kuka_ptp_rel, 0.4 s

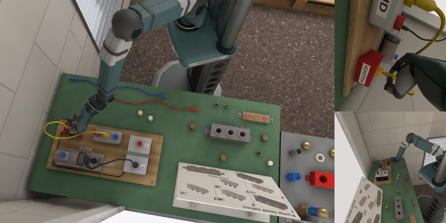R joints -28 59 97 -54 -75, 698 313 92, 93 -16 -32, 19 98 7, 0, tips 15 36 105, 19 57 108, 7 45 63. Torso joints 700. Base. Camera 342 675 1174, -8 -28 -96, -97 26 1

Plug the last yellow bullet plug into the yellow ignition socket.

PTP_REL {A1 -0.05, A2 -2.04, A3 1.39, A4 0.57, A5 0.00}
GRIP(0.0)
